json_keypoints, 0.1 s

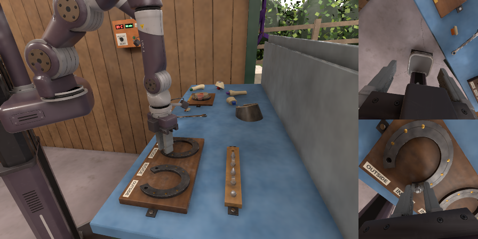R 299 -364 47, 0 1 -100, 21 -98 -1, 26. L 508 113 238, 0 0 -100, 0 -100 0, 94. Base. Camera 73 -873 390, 45 80 -40, 85 -52 -8
{"right": {"points": [299.4, -364.5, 167.1, 294.3, -341.3, 47.3, 304.0, -386.1, 47.0]}, "left": {"points": [507.8, 113.2, 358.1, 507.5, 56.4, 238.1, 507.5, 170.4, 238.2]}, "base": [0.0, 0.0, 0.000]}

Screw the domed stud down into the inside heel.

{"right": {"points": [299.5, -363.7, 167.1, 283.0, -346.3, 47.4, 314.4, -379.7, 46.9]}, "left": {"points": [507.8, 113.7, 358.1, 507.6, 56.7, 238.0, 507.7, 170.7, 238.1]}, "base": [-0.2, 0.1, 0.000]}
